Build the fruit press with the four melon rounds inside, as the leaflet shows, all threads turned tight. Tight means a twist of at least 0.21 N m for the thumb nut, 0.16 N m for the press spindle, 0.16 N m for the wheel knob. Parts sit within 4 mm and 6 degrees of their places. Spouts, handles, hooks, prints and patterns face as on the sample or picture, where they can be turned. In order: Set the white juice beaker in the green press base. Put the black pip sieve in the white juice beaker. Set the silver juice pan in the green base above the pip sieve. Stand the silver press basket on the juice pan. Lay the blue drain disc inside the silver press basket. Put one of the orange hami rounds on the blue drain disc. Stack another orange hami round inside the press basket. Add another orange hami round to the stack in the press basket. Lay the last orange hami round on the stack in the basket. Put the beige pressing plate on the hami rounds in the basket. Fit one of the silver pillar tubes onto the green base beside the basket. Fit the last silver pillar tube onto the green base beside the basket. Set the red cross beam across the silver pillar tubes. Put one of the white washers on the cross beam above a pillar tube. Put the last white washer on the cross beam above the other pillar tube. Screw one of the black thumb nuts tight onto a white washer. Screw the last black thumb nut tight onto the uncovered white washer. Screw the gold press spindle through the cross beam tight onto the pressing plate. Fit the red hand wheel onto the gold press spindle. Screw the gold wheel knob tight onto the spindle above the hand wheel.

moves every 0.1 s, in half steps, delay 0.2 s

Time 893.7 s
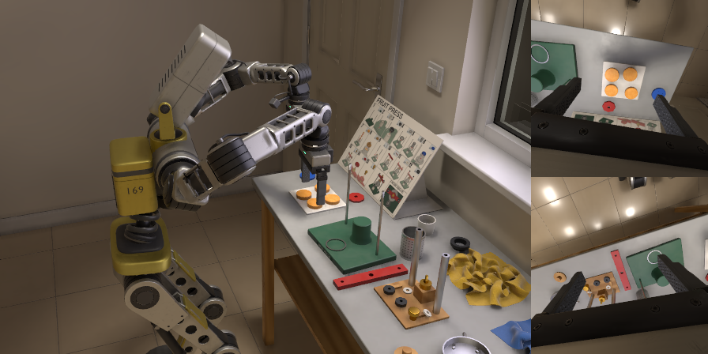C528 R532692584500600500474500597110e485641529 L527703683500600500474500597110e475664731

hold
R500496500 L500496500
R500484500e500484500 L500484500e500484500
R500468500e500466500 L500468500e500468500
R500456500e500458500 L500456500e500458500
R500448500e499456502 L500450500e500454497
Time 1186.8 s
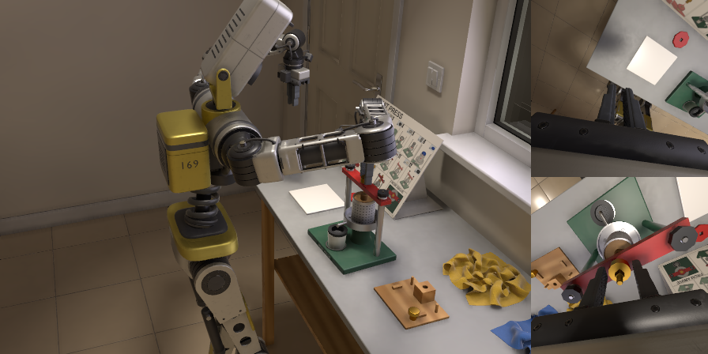C528 R574709630500600501459499591039e565645558 L524688723500600500562500421012e460657745

R500500500498440499500
R500502500500478500500
R500500500
hold
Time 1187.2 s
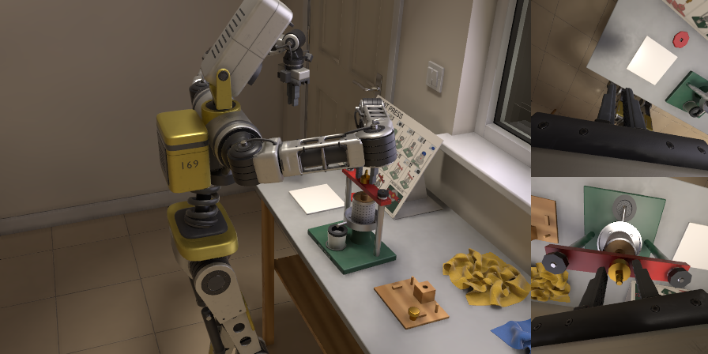C528 R574709630500600500428500570039e566647558 L524688723500600500562500421012e460657745

R500500500500498500500
R500500500500490500500
R500500500500482500500
hold
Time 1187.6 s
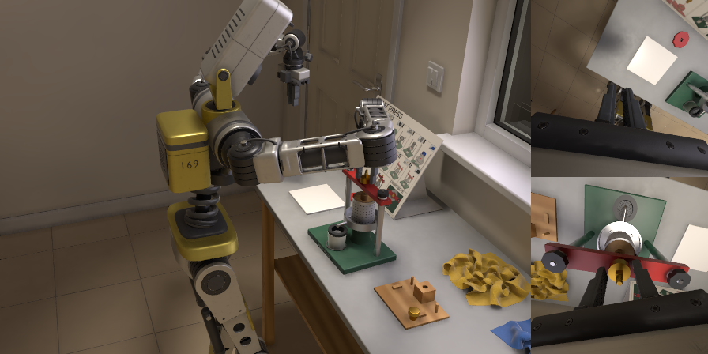C528 R574709630500600500426500567039e566647558 L524688723500600500562500421012e460657745

R500500500500496500500
hold
R500500500500500500461
hold
hold
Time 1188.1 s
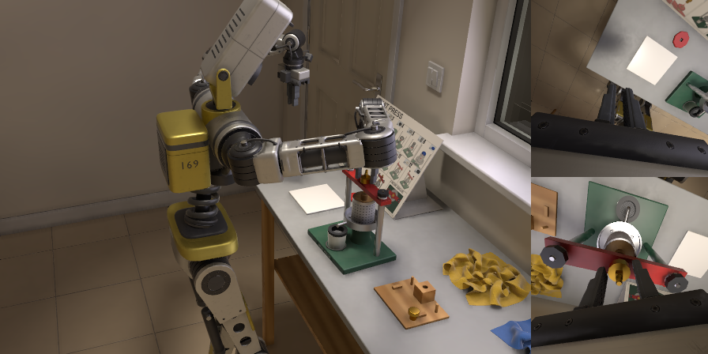C528 R574709630500600500422500563039e566647558 L524688723500600500562500421012e460657745

hold
R500500500500524500500
R500500500500566500500e498488503
R500500500500596500500
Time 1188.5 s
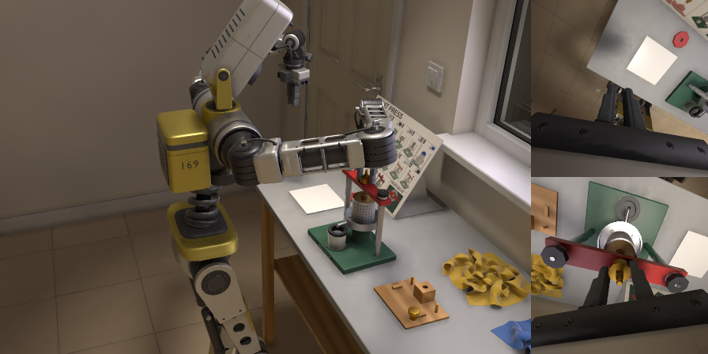C528 R574709630500600500427500568031e566647558 L524688723500600500562500421012e460657745

R500500500500606500500
R500500500500608500500
R500500500500606500500e497486500
R500500500500606500500
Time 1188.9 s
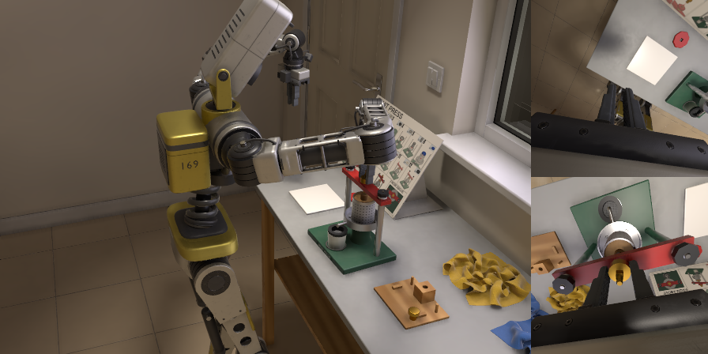C528 R574709630500600500495500600031e565645559 L524688723500600500562500421012e460657745

R500500500500608500500
R501500498502608501500e496484502
R501500498500606500500
R500500497500606500500
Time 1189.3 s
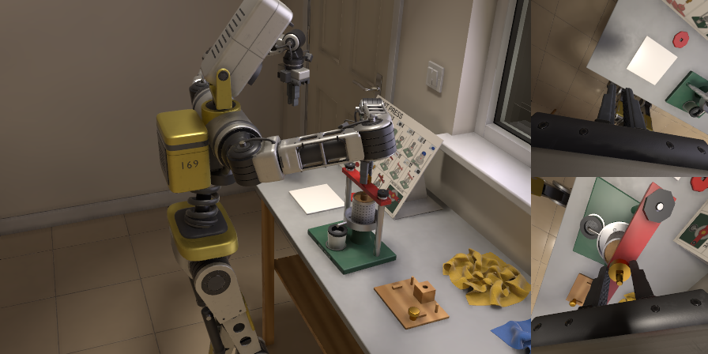C528 R574709630500600500569500573031e565642560 L524688723500600500562500421012e460657745

R500500497500606500500
R500500497500606500500
R500500497500608500500
R498500499500608500500e494480505
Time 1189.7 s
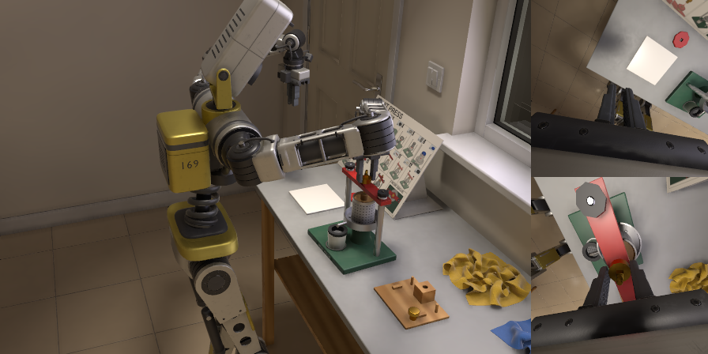C528 R574709630500600500599500511031e564639560 L524688723500600500562500421012e460657745

R498500499500606500500
R498500499500606500500
R497500498500606500500
R497500498500606500500e493478507
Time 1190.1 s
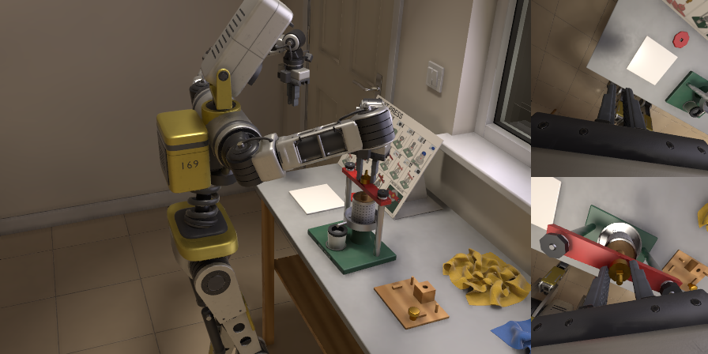C528 R574709630500600500576500435031e563636561 L524688723500600500562500421012e460657745

R497500498499606502500
R497500498499606502500
R497500500500608500500
R497500500500606500500e490476510
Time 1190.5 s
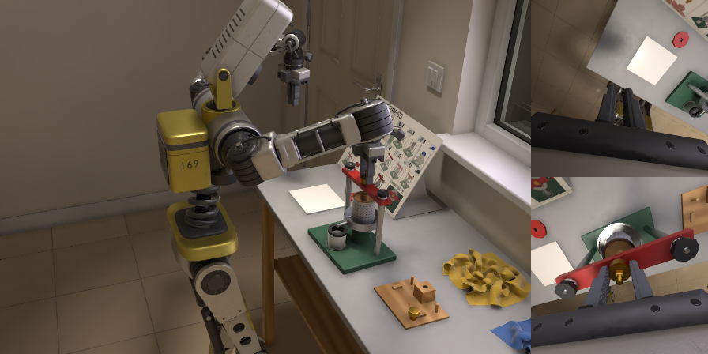C528 R574709630500600500506500400031e561632562 L524688723500600500562500421012e460657745

R497500500502606501500
R497500500502606501500
R497500500502606501500
R497500500502582501510
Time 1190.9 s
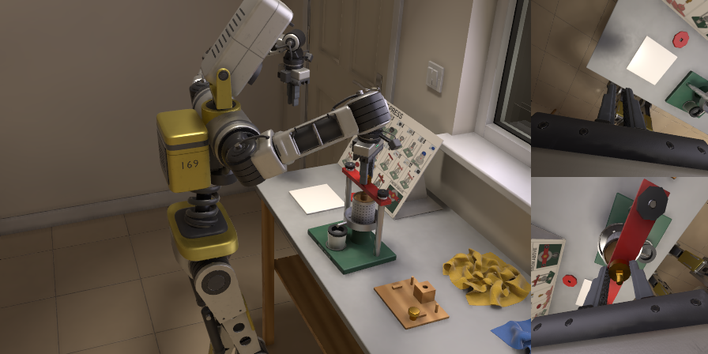C528 R574709630500600500432500427031e559627565 L524688723500600500562500421012e460657745

R497500500500540500508
hold
hold
R502500501502476501500
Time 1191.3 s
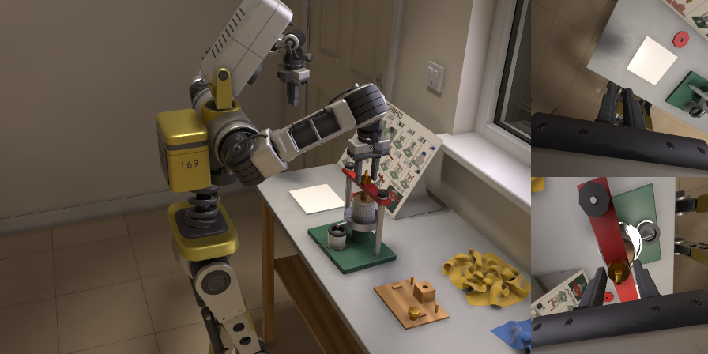C528 R574709630500600500406500467039e558625566 L524688723500600500562500421012e460657745

R502500501500432500500
R501500498500402500500e507516490
R500500500500394500500
R500500500500392500500
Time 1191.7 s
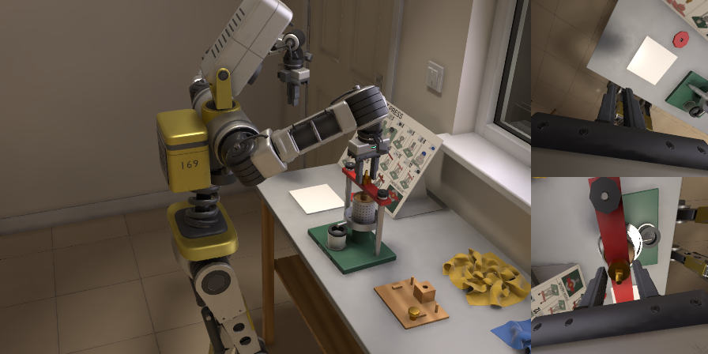C528 R574709630500600500429500430039e559627565 L524688723500600500562500421012e460657745

R500500500500392500500
R500500500500392500500
R500500500500392500500
R500500500500392500500
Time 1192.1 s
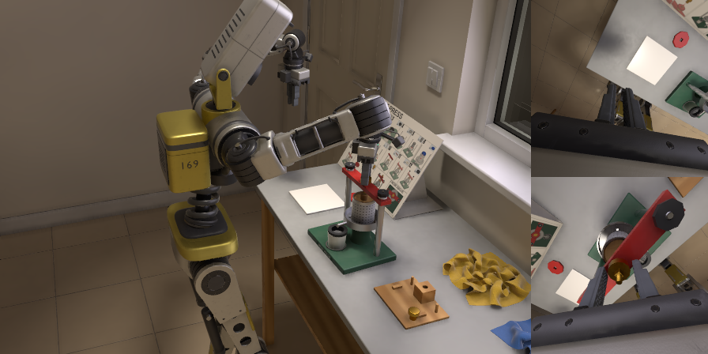C528 R574709630500600500492500400039e562632562 L524688723500600500562500421012e460657745

R500500500500392500500e504510495
R500500500500392500500
R500500500500392500500
R500500500500392500500
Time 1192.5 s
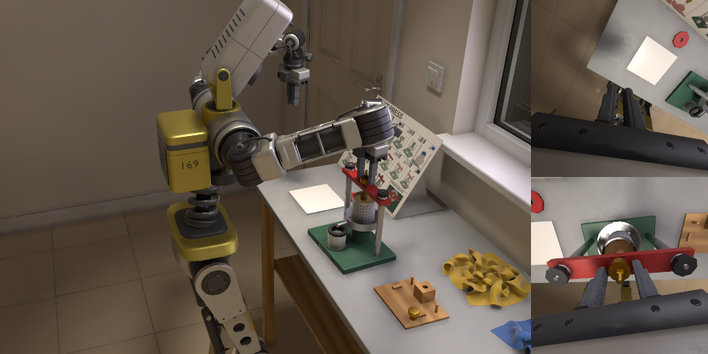C528 R574709630500600500568500427039e563636561 L524688723500600500562500421012e460657745

R500500500500392500500
R500500500500392500500
R500500500500394500500e502510497
R500500500500394500500
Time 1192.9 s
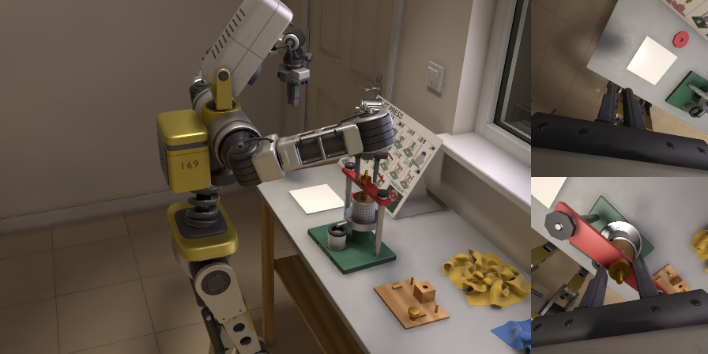C528 R574709630500600500600500500039e564640560 L524688723500600500562500421012e460657745

R500500500500392500500
R500502500500392500500
R500500500500392500500e502508497
R500500500500392500500
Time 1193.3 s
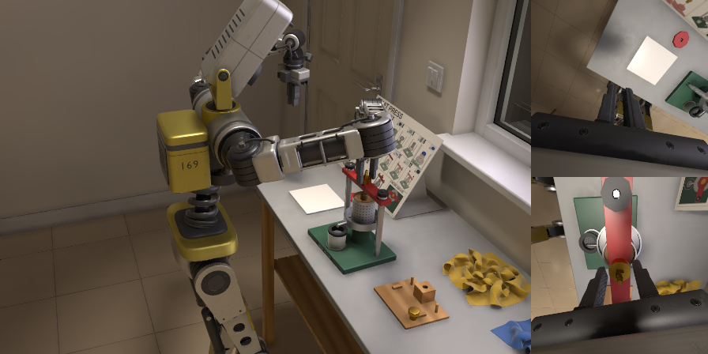C528 R574709630500600500569500572039e565643559 L524688723500600500562500421012e460657745

R500500500500392500500
R500500500500392500500
R500500500500392500500
R500500500500392500500e500502503
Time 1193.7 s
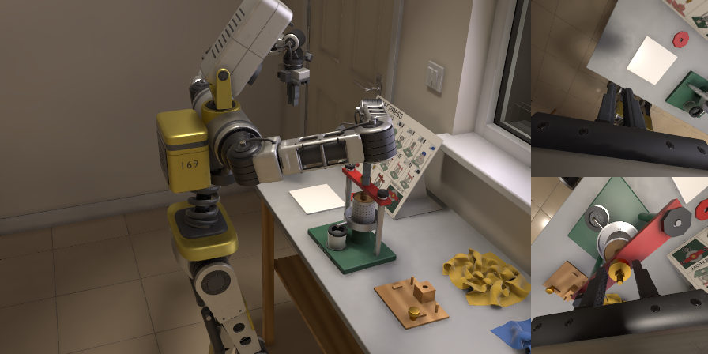C528 R574709630500600500484500599039e566646559 L524688723500600500562500421012e460657745

R500500500500392500500
R500500500500418500500
R500500500500460500500
hold
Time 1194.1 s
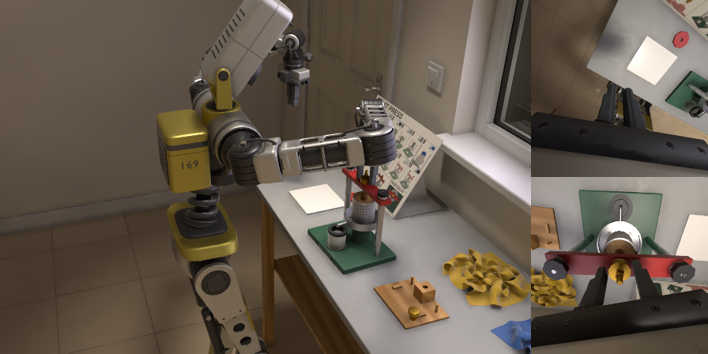C528 R574709630500600500425500566039e566647558 L524688723500600500562500421012e460657745

hold
R500500500500502500461
hold
hold
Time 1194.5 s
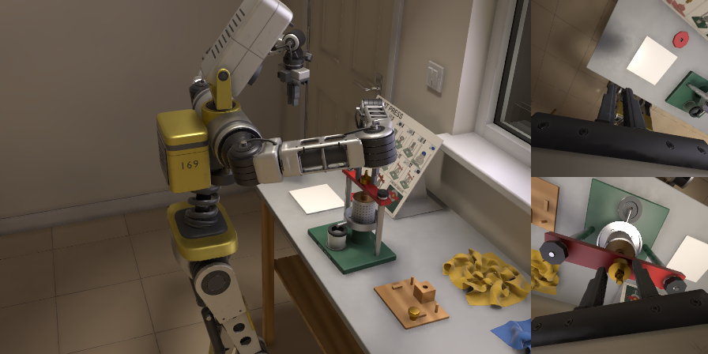C528 R574709630500600500418500558039e566647558 L524688723500600500562500421012e460657745

hold
R500500500500506500500
R500500500500546500500
R500500500500588500500
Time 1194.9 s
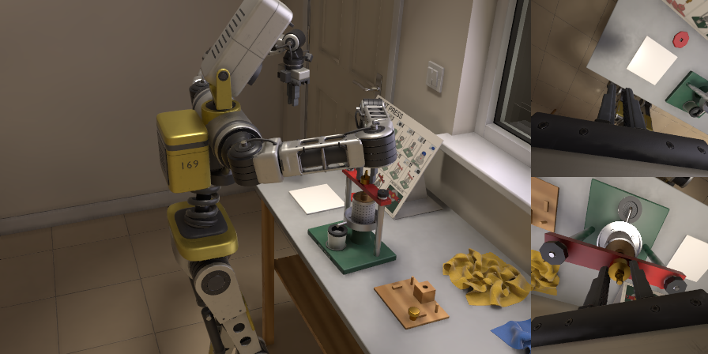C528 R574709630500600500423500563031e566647558 L524688723500600500562500421012e460657745

R500500500500606500500
R500500500500610500500e498486503
R500500500500610500500
R500500500500610500500
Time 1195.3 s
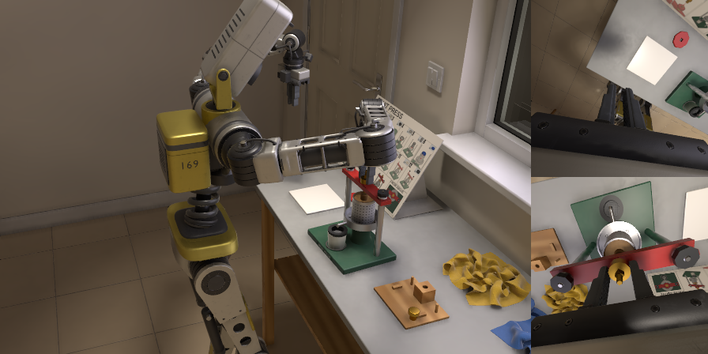C528 R574709630500600500491500600031e565645559 L524688723500600500562500421012e460657745

R500500500500610500500
R498500499500610500500e496484502
R498500499500610500500
R498500499500610500500
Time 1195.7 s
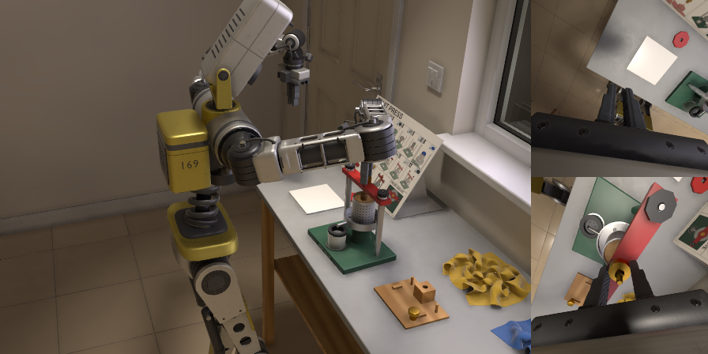C528 R574709630500600500568500574031e565643559 L524688723500600500562500421012e460657745

R498500499502610501500
R498500499502610501500e494480501
R498500499500610500500
R498500499500610500500
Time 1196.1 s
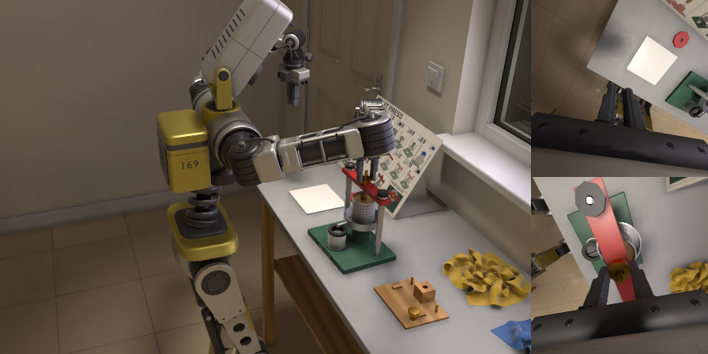C528 R574709630500600500600500499031e564640560 L524688723500600500562500421012e460657745

R498500499500610500500
R498500499499610502500
R498500499500610500500
R498500499500610500500e493478507
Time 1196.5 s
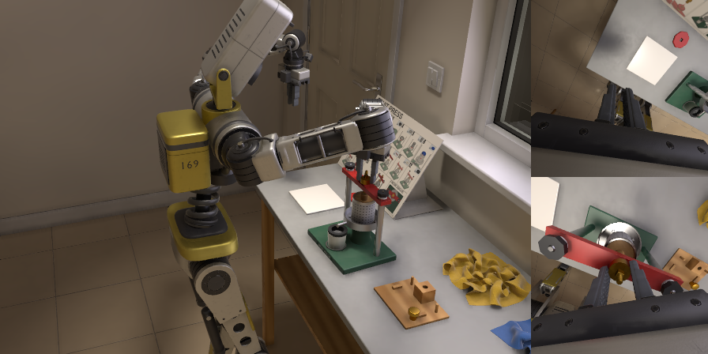C528 R574709630500600500567500425031e563637561 L524688723500600500562500421012e460657745

R498500499502610501500
R498500499502610501500
R498500499502610501500
R498500499502610501500e490476510
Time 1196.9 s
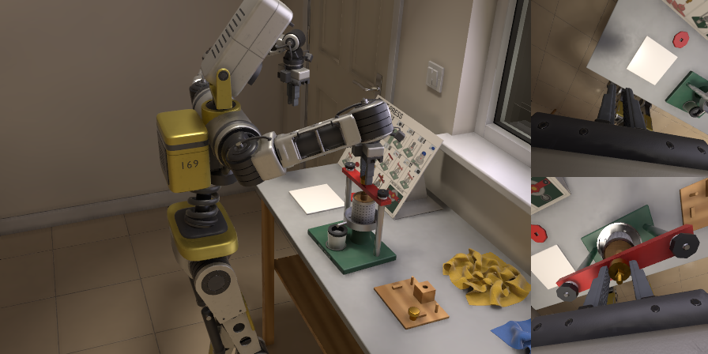C528 R574710630500600500489500401031e562632562 L524688723500600500562500421012e460657745

R498500499502610501500
R498500499500610500500
R497500500500610500500
R498500499500602500510
